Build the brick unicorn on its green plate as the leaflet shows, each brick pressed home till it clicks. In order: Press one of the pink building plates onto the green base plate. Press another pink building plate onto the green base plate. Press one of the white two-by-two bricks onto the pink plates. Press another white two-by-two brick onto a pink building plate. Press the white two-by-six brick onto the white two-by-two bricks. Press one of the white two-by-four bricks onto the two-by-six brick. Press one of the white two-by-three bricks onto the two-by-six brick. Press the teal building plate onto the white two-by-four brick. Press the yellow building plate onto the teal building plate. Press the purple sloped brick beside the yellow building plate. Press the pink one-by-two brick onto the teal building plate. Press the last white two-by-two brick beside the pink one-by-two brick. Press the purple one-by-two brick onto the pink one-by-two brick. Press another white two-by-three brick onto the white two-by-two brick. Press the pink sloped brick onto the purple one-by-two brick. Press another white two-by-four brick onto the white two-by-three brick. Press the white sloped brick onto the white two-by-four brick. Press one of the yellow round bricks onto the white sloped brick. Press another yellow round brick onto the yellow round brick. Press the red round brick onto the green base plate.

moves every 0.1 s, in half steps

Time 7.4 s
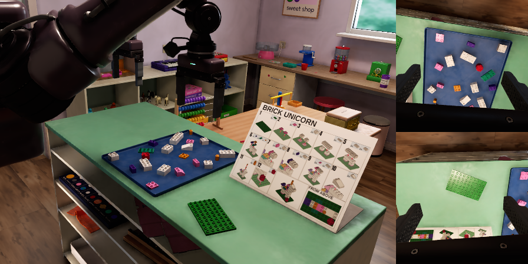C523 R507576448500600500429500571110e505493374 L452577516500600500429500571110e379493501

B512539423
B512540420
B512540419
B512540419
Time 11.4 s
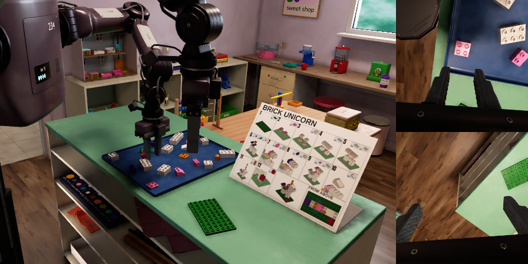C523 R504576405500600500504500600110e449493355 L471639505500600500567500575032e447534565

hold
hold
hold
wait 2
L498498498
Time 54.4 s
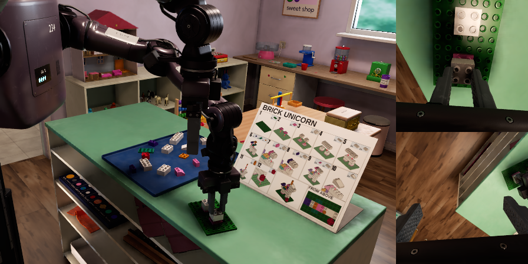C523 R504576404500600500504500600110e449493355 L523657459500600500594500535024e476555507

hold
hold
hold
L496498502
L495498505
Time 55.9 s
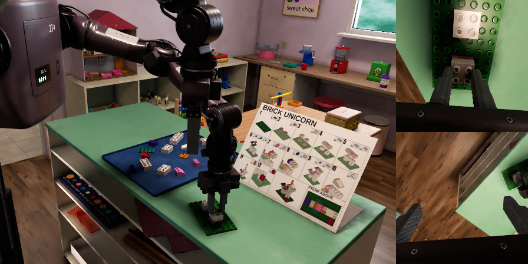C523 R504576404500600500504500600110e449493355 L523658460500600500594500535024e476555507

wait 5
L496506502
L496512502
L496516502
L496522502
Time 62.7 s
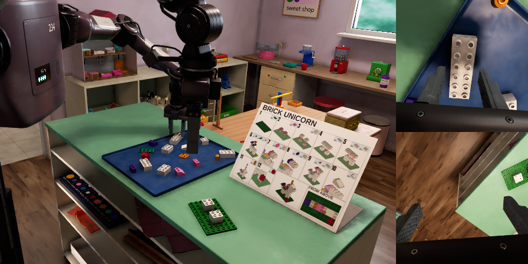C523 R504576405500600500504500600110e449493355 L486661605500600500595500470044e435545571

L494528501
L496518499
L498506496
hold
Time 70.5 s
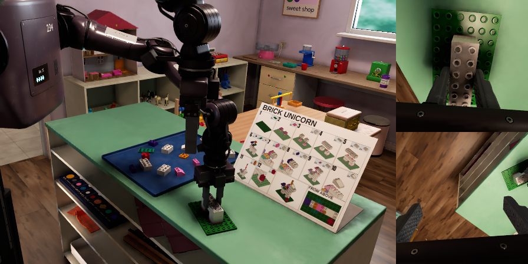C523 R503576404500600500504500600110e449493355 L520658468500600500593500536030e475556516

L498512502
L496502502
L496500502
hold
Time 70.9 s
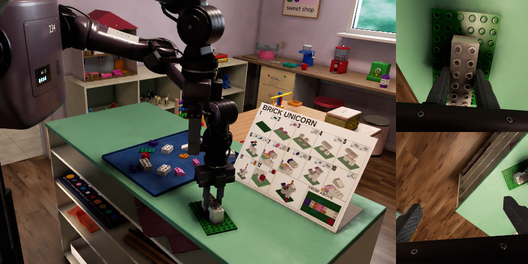C523 R505576404500600500504500600110e449493355 L521658468500600500593500536030e475556517

L494500501
hold
L496500500500502500514
hold
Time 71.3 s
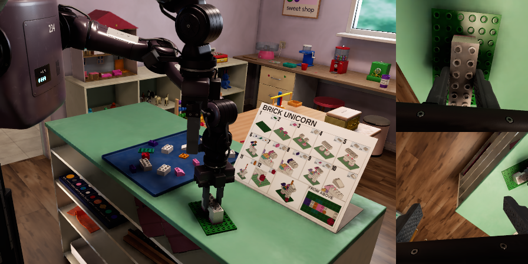C523 R504576404500600500504500600110e449493355 L521658468500600500594500535030e475556516

hold
hold
hold
hold
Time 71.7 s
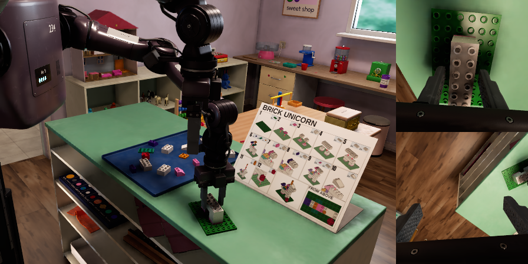C523 R504576404500600500504500600110e449493355 L521658468500600500594500535044e475556516

L496494500
L494472503
L491452509500498498500
L470452536
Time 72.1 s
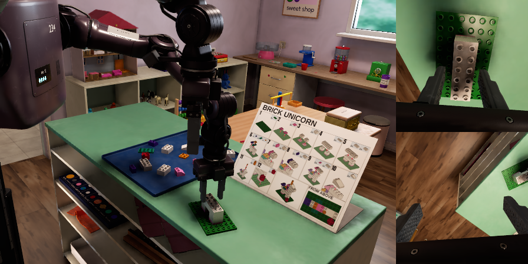C523 R504576404500600500504500600110e449493355 L519651469501600500593499536044e475553520

L447464563
L435480579
L432492583500498502500
L429500581e456488582
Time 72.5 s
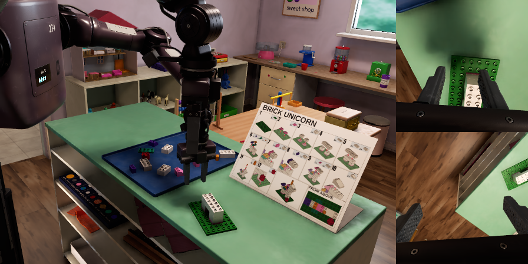C523 R504576405500600500504500600110e449493355 L505648486500600500593500537044e468550540

L431504579500498500500
L433506579
L431506579
L431506579
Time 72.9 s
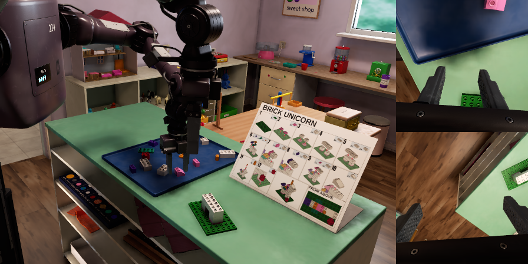C523 R504576405500600500504500600110e449493355 L490649504501600500593499537044e454548557

L431506579500498502500
L431506579
L433506579500498500500
L431510579
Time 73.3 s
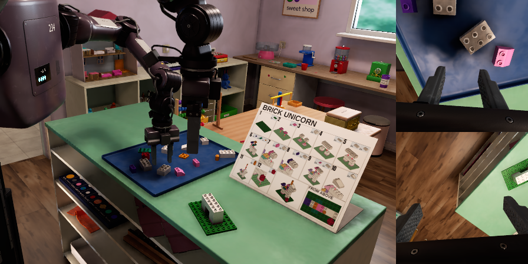C523 R504576405500600500504500600110e449493355 L476651521500600500592500539044e437546570

L433512577500498500500
L438516572
L445520563
L461522545500498500500
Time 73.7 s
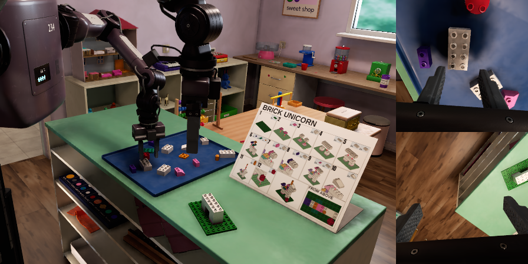C523 R504576405500600500504500600110e449493355 L463655537500600500592500539044e419542577

L477522525
L487514510
hold
hold
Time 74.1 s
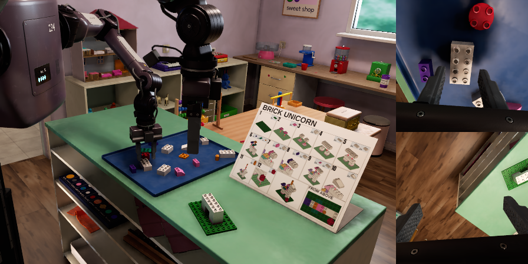C523 R504576405500600500504500600110e449493355 L461657539500600500592500540044e416542577

L498498498
hold
hold
hold
L500498496
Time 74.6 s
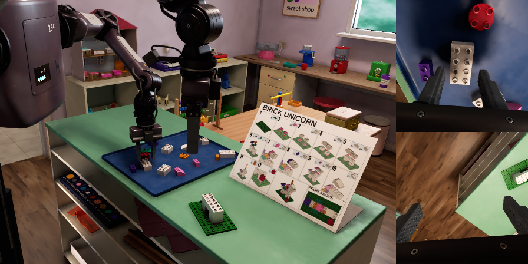C523 R504576405500600500504500600110e449493355 L461657539500600500592500540044e416542577

hold
hold
hold
L496514497500498500500
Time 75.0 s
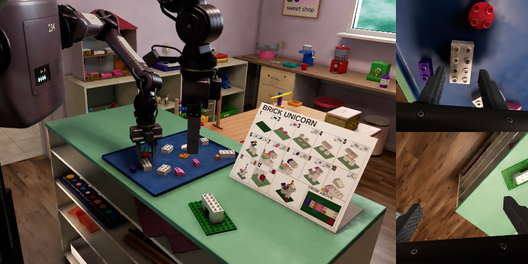C523 R504576405500600500504500600110e449493355 L461657539500600500592500540044e416542577

L494530497
L496532497
L500526498
L498514498
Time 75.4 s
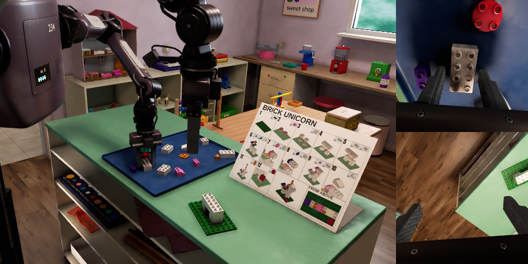C523 R504576405500600500504500600110e449493355 L461664538500600500591500541044e419544576

hold
hold
hold
hold
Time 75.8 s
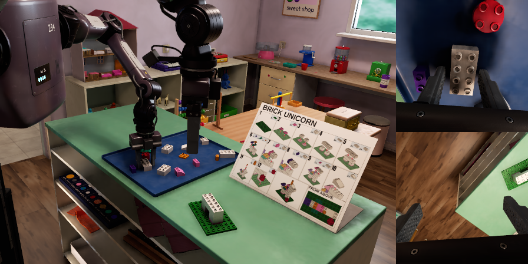C523 R504576405500600500504500600110e449493355 L460665538500600500591500541044e420544576

L498498498500500500460
L500498498500500500460
L498498498500500500460
L498498498502500500460
L498498498502500500469
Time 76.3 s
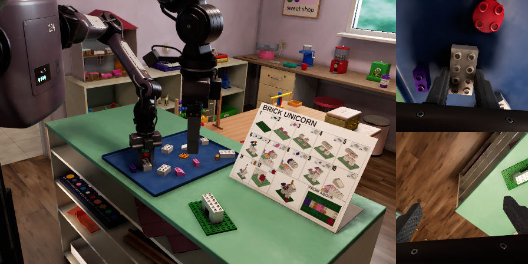C523 R504576405500600500504500600110e449493355 L461664538500600500591500541030e420544576

hold
L498484498
L500458498
L516446480
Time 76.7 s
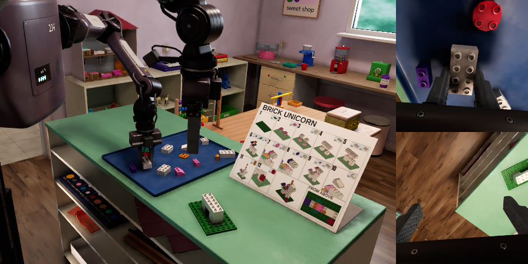C523 R504576405500600500504500600110e449493355 L460662538500600500591500541030e418543577

L542454448e547500490
L563466426500502500500
L571474419
L570480415
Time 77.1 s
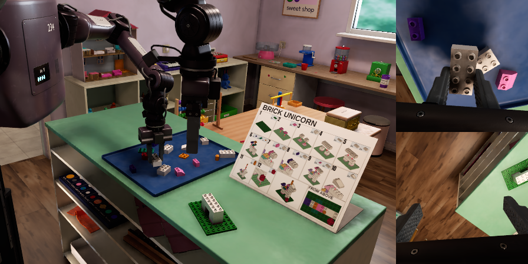C523 R504576405500600500504500600110e449493355 L473653525500600500592500540030e431545573

L570482417500502500500
L566484417
L566488417500502498500e587508435
L568492417500502498500
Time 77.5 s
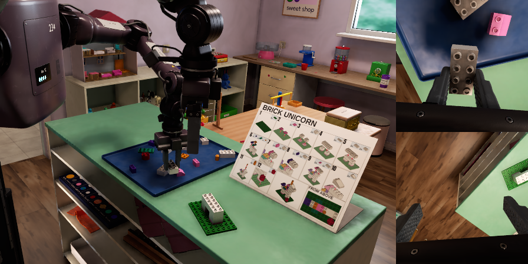C523 R504576405500600500504500600110e449493355 L487650509500600500592500539030e451547561

L572494416500502500500
L570498417500502500500
L570500417
L567502421500502498500
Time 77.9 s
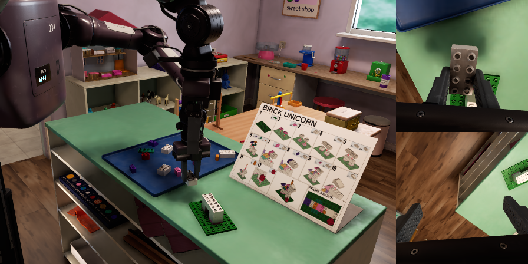C523 R504576405500600500504500600110e449493355 L505649489500600500593500538030e466550543

L561502426
L551502437500502498500
L538502453
L523500473500502500500
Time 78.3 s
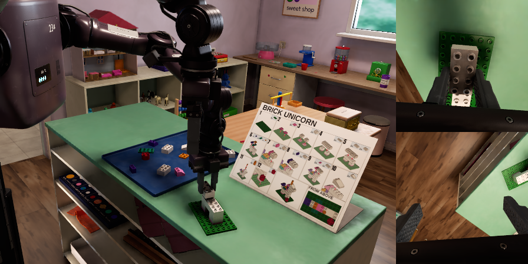C523 R504576404500600500504500600110e449493355 L517650475500600500593500537030e473552527

L509498491
L500498500
hold
hold
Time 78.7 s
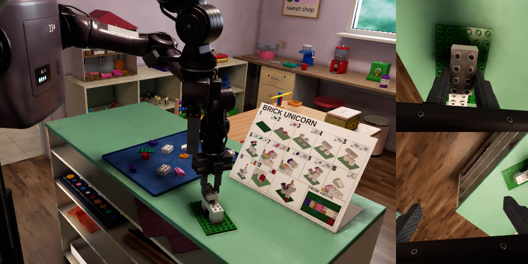C523 R504576404500600500504500600110e449493355 L519650473500600500593500536030e474552524

hold
hold
L496500502
hold
L496498502
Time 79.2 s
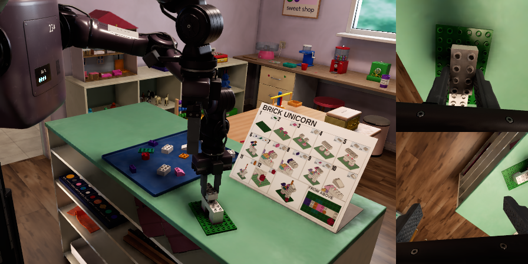C523 R504576404500600500504500600110e449493355 L519651474500600500593500536030e474552525

hold
hold
L498500500
L498504500500502500500
L496504500
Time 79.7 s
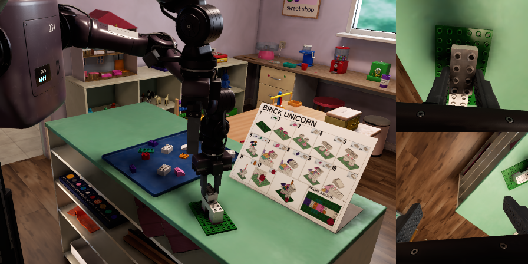C523 R504576404500600500504500600110e449493355 L519651474500600500594500535030e474552525

hold
hold
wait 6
L498506500
L498514500
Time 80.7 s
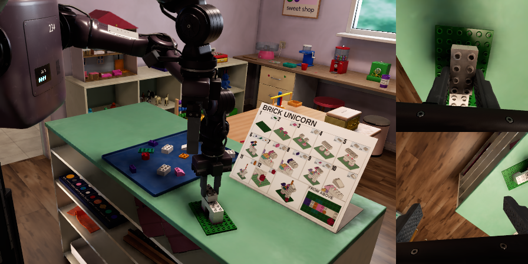C523 R504576404500600500504500600110e449493355 L518652474500600500594500535030e474553524

L498518500e502506486
L498524500e502508486
L498526500e501512488
Le501512488
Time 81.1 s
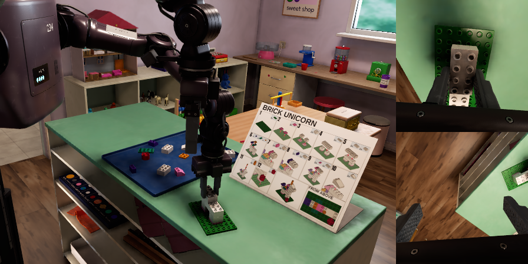C523 R503576404500600500504500600110e449493355 L518653474500600500594500535030e474553523

L496512500
L496504500
L496502500
hold
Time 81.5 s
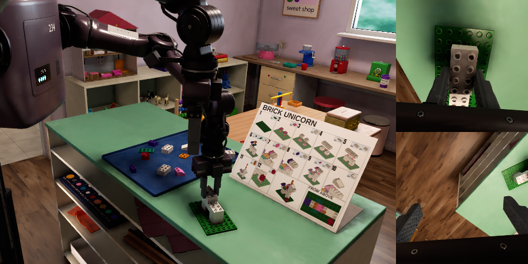C523 R504576404500600500504500600110e449493355 L519653474500600500594500535030e474553524

hold
hold
L496502500500500500514
hold
hold
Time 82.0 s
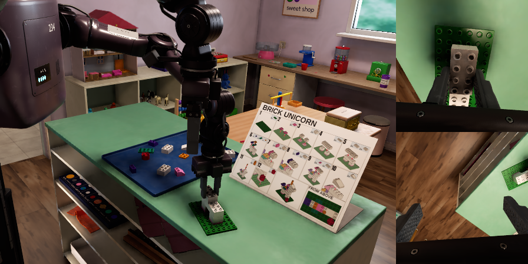C523 R504576404500600500504500600110e449493355 L519653473500600500594500535030e474553524

hold
hold
hold
L498492500
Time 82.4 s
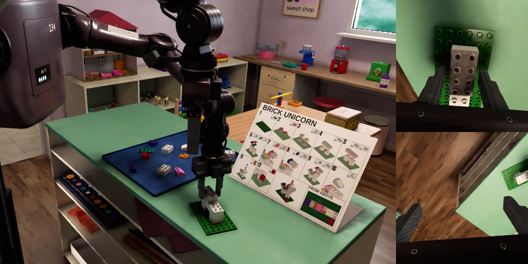C523 R504576404500600500504500600110e449493355 L518653474500600500594500535044e474553524

L496472502500504500500
L491452511500508500500
L471456540500516500500
L450472571500524500500
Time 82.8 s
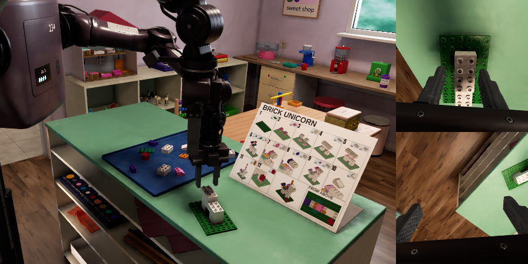C523 R504576404500600500504500600110e449493355 L514645479500600500596500526044e472549530

L440490586500528500500
L436502589500530500500e458484580
L436510587500530500500e453484574
L440512584500530500500
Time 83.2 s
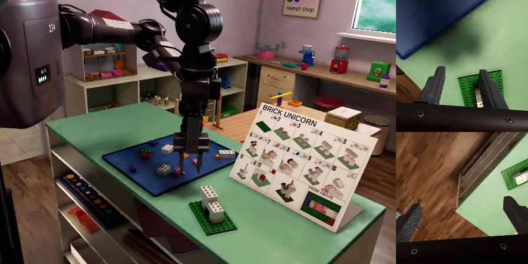C523 R504576405500600500504500600110e449493355 L501646498500600500600500504044e462545550

L440516584500530500500
L438518586500530500500
L438518584500528500500
L440520584500528500500
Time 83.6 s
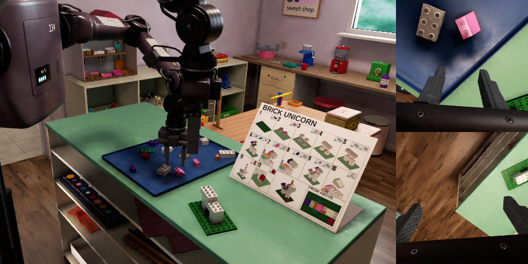C523 R504576405500600500504500600110e449493355 L488650517501600500598499482044e447544564

L445524577500530500500
L450526567502530502500
L465528547502530500500
L479526527500528500500
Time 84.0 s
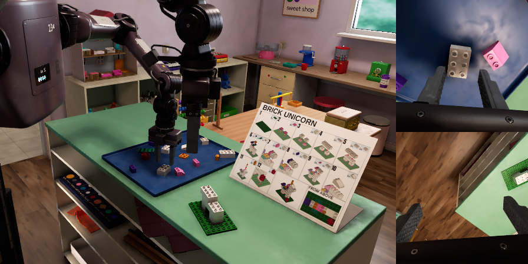C523 R504576405500600500504500600110e449493355 L479656530500600500592500460044e435544571

L489516511500516500500
hold
hold
hold
hold
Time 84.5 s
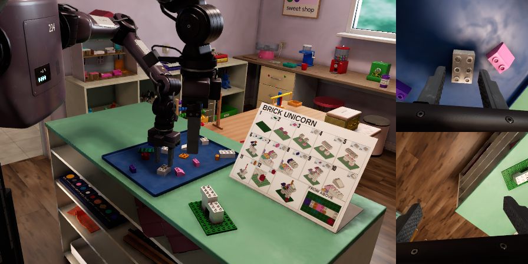C523 R504576405500600500504500600110e449493355 L478658531500600500590500456044e434544572

hold
hold
L500496496
hold
hold
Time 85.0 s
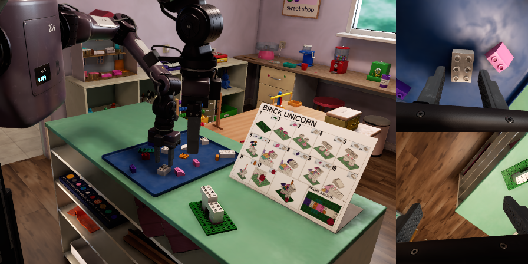C523 R504576405500600500504500600110e449493355 L478657531500600500590500456044e434544572

hold
L498514498
L498530500500498500500
L498532500e525506487
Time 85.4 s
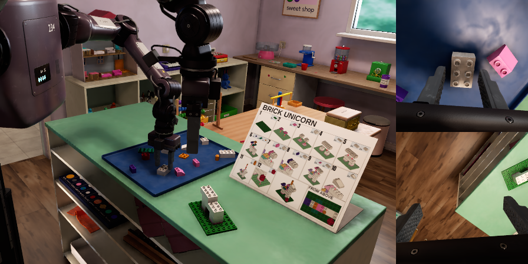C523 R504576405500600500504500600110e449493355 L478662531500600500590500457044e435545571

L498526498e523506487
L500514498e513506492
Le505508495
hold
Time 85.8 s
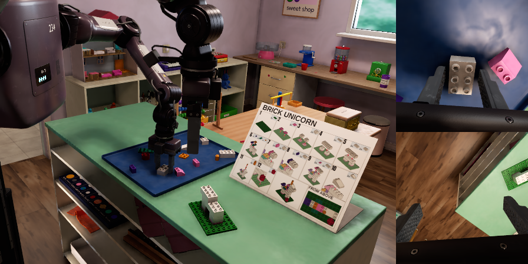C523 R504576405500600500504500600110e449493355 L479665531500600500590500457044e437546570

hold
L498498498500500500460
L498498498500500500460
L498498498500500500460
hold
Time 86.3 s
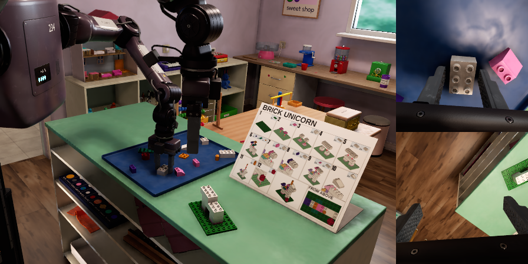C523 R504576405500600500504500600110e449493355 L478665531500600500590500457044e437546570

L498498498500500500460
L498498498502500500490
L498494498502500500490
L498470498500500500490
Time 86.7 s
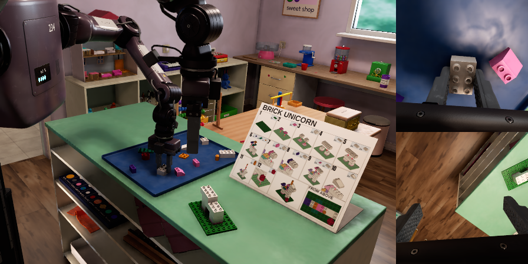C523 R504576405500600500504500600110e449493355 L478664531500600500590500457030e437546570

L501446494500498498500
L518436468500488500500
L535440439500478500500
L550454417500474500500
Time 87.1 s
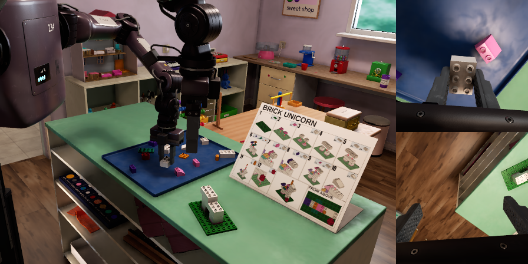C523 R504576405500600500504500600110e449493355 L482652525501600500594499465030e438543570

L555470408500474502500e584502445
L555478407500474502500e585500437
L555480407500474500500
L553482409500474498500
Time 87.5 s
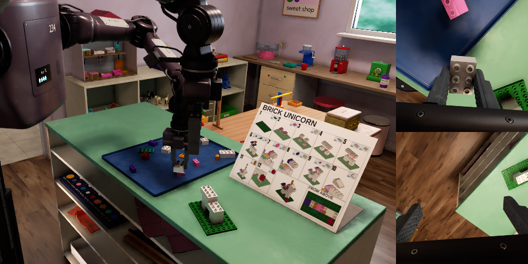C523 R505576405500600500504500600110e449493355 L496647505500600500599500484030e456544557

L553484409500474498500
L555484408500474500500
L555486407500474500500
L555488407500474498500
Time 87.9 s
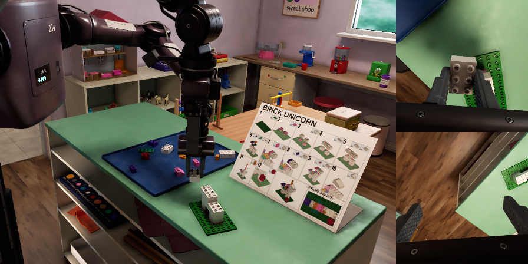C523 R504576405500600500504500600110e449493355 L508644485500600500600500504030e468546540

L555490408500474498500
L552494415500474498500e536502399
L545500424500476500500e526506400
L533508443500476498500
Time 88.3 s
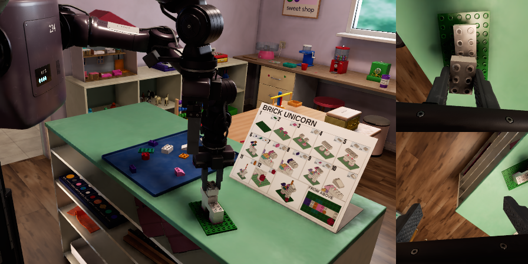C523 R504576404500600500504500600110e449493355 L520643466500600500597500524030e476548519

L520516465500476498500
L508514487500484498500
hold
hold
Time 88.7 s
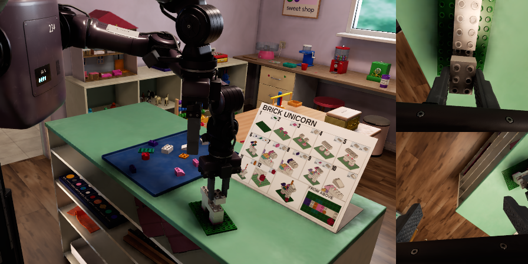C523 R504576404500600500504500600110e449493355 L523646461501600501594499535030e477550512

hold
hold
hold
hold
L497498504
